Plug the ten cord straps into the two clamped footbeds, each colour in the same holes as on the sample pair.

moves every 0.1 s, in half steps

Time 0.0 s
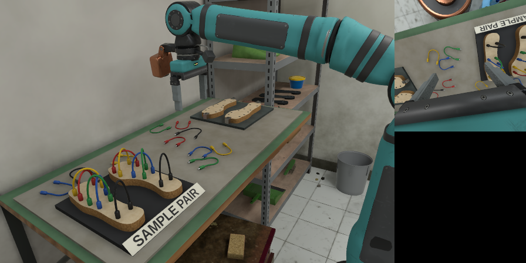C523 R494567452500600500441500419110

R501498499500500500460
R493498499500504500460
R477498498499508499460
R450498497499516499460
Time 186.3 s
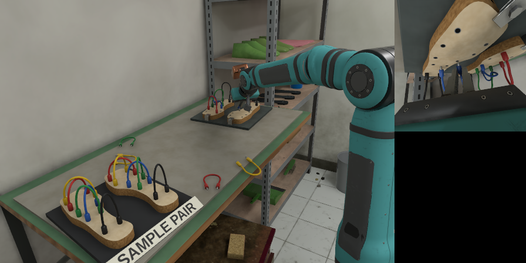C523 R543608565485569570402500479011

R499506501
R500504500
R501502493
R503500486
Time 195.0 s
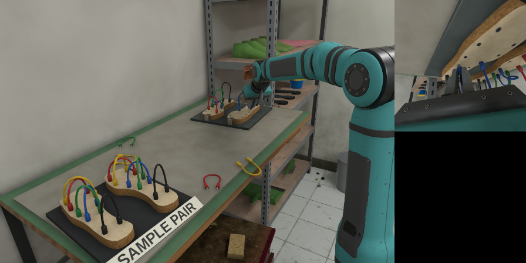C523 R557610563487580558402500479010

R499530504
R497528506496500499500
R497524506
R497526506
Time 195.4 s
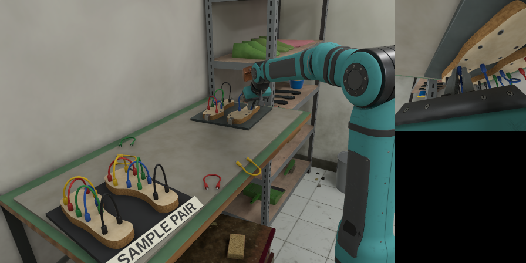C523 R557611563488581557402500479010

R499524504
R500514503
R500506500500500500500
R500504500
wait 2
R500498497
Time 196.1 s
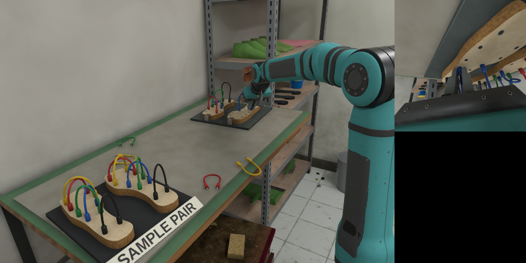C523 R557611563488581557402500479010

R500496497
R500494497
hold
hold
R500494497501500501521
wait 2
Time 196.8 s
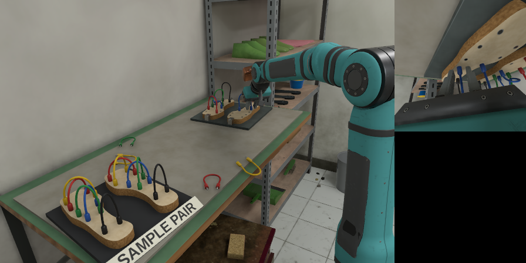C523 R556611563488581558402500479031

hold
R503494494
R503486489
R501476479
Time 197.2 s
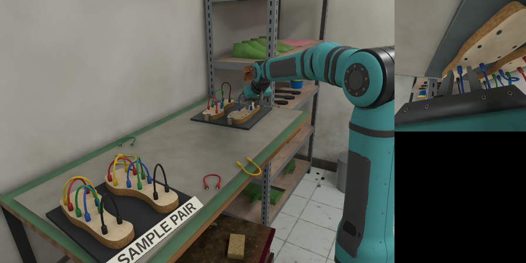C523 R557610563487581558402500479031

R496464469499502499500
R482462458494506497500
R461468449489510497500
R435478441484514496500
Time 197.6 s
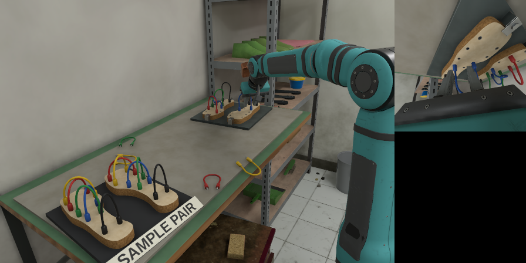C523 R552604555491583555401500483031

R414488434479520496500
R399496432476522496500
R391502432474524498500
R387502433475524501500
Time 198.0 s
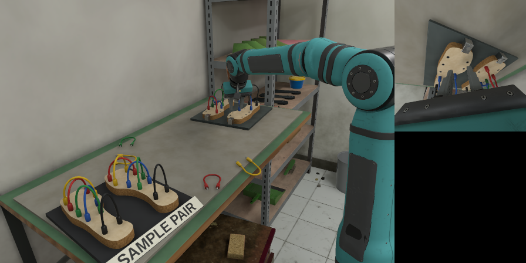C523 R535604544499590543400501496031

R381504436475522501500
R378502442476520502500
R376502448477518501500
R374502452479518502500
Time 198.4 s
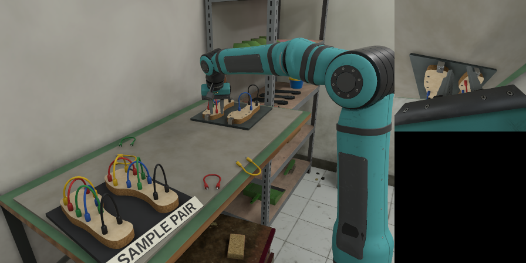C523 R513605535503595530400500509031

R372502455480518503500
R372502455480518503500
R372502455480518503500
R372502455479516505500
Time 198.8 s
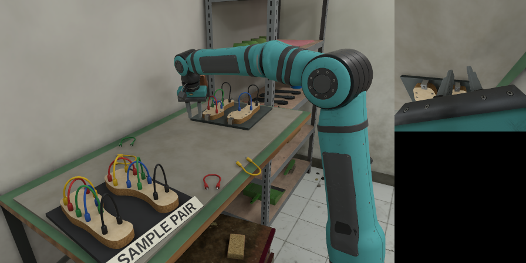C523 R491605528504598518402501520031

R372502455480516506500
R372502452479518508500
R373502448479520508500
R374500446479520508500
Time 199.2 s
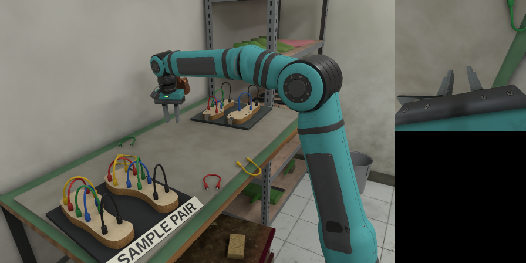C523 R468606519502600506405500530031

R374500446479520508500
R374500446478520509500
R374502446479520510500
R383504449479518510500
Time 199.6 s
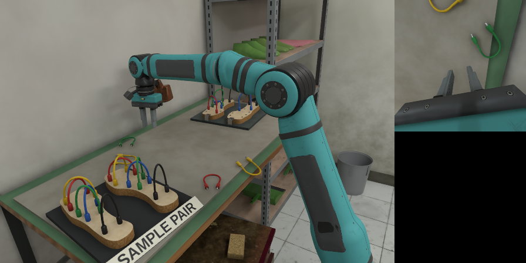C523 R446607511497600493409500542031

R396508453482516510500
R417512465486512509500
R444516474490510507500
R469514487
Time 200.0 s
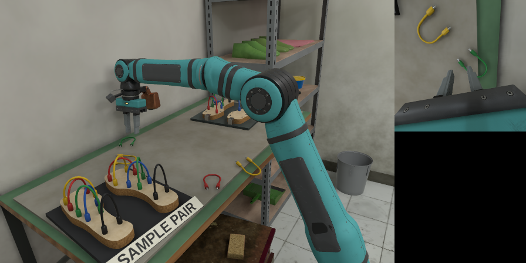C523 R432609505492599486413500549031

hold
R497504497
hold
hold
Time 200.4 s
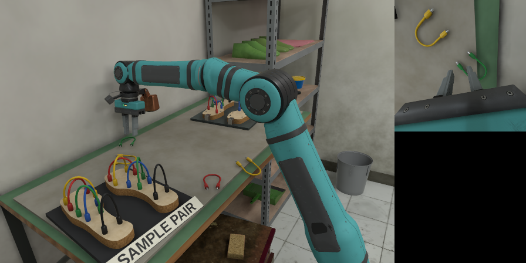C523 R431610504491599485413500549031

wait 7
R503498500
hold
hold
hold
R501508499
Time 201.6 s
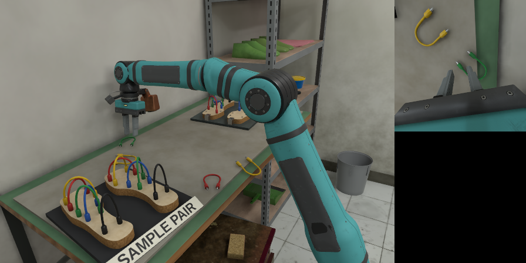C523 R431610505491599485413500549031

R501522499
R501538501
R501546501
R501544501
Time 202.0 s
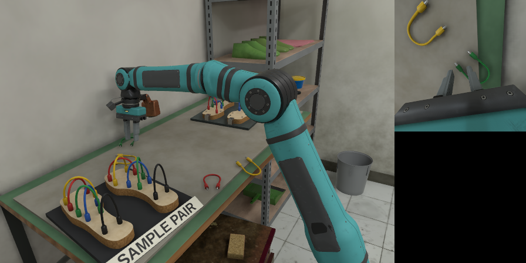C523 R431617505491598485413500549031

R501534499
R501518499
R501508499
hold
hold
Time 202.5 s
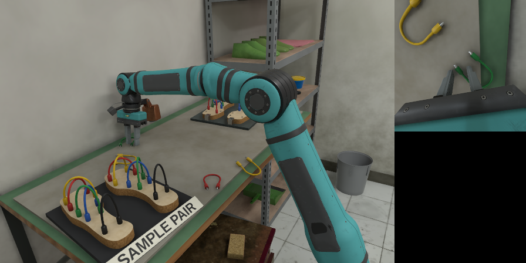C523 R431621505491599485413500549031

R501500499500500500469
hold
hold
hold
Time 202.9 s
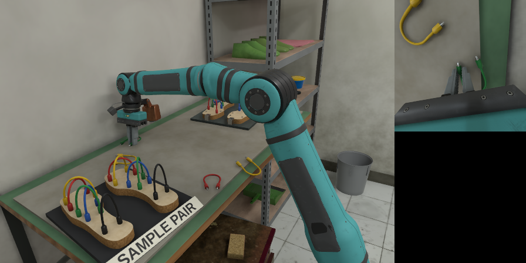C523 R431621505491599485413500549010

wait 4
R501488499
R503472500
R510446504
R519422507500502500500
